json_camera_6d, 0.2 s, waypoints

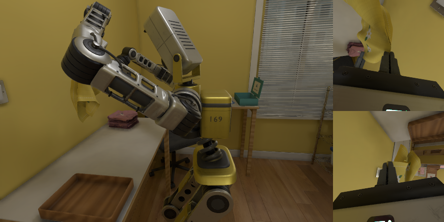R -309 -145 916, -54 77 -33, 83 42 -37, 2. L -336 -204 751, -55 56 62, -82 -49 -28, 2. Base. Camera 1302, -4 -96 -29
{"right": {"position": [-0.309, -0.145, 0.916], "rotation": [0.147, 0.477, 0.866, 0.827, 0.422, -0.372], "gripper": 0.002}, "left": {"position": [-0.336, -0.204, 0.751], "rotation": [-0.143, 0.665, -0.733, -0.823, -0.491, -0.284], "gripper": 0.002}, "base": [0.000, 0.000, 0.000]}

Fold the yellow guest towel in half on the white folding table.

{"right": {"position": [-0.308, -0.144, 0.919], "rotation": [0.147, 0.477, 0.867, 0.827, 0.422, -0.372], "gripper": 0.005}, "left": {"position": [-0.336, -0.206, 0.748], "rotation": [-0.145, 0.665, -0.733, -0.824, -0.491, -0.282], "gripper": 0.000}, "base": [0.000, 0.000, 0.000]}
